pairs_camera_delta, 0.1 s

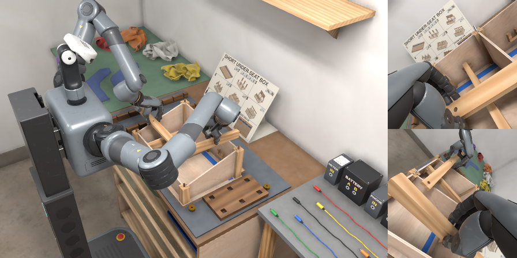R 75 40 1453, 18 73 66, -56 -48 68, 13, tips 17 32 123, 25 61 124, 6 62 124, -14 43 56. L -168 -43 1666, 6 75 66, -80 43 -41, 28, tips 15 -14 124, 24 -58 126, 6 -59 126, -12 -33 68. Base. Camera 1196, 1 -78 -62

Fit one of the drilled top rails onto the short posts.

R: position x=-42 y=-7 z=+32 rotation rx=-3.0 ry=+4.6 rz=-4.6 grip=-13 thumb thumb_x=+3 thumb_y=+29 thumb_z=-12 index index_x=-1 index_y=-12 index_z=-4 middle middle_x=+0 middle_y=-17 middle_z=-9 ring ring_x=+0 ring_y=-1 ring_z=+0 | L: position x=-7 y=-29 z=+26 rotation rx=+0.3 ry=-0.2 rz=+0.0 grip=-15 thumb thumb_x=+1 thumb_y=-11 thumb_z=-1 index index_x=+0 index_y=+4 index_z=-1 middle middle_x=+0 middle_y=+6 middle_z=-2 ring ring_x=+0 ring_y=+0 ring_z=+0 | base forward=+0 left=+0 turn_left=+0.0
